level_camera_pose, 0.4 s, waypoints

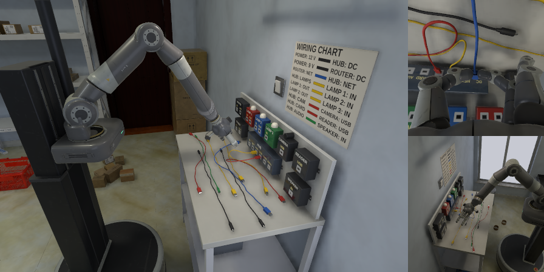R 159 593 1088, 55 82 18, -31 0 95, 8, tips 0 -18 159, 30 102 174, 0 13 161, -30 103 173. Camera 671, 0 45 89, 100 1 0
R540648522555582518469500595008t500500500i500500500m500500500r500500500

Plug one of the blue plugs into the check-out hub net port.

R547655518551586509484499599000t500517489i500506496m500475483r500504497
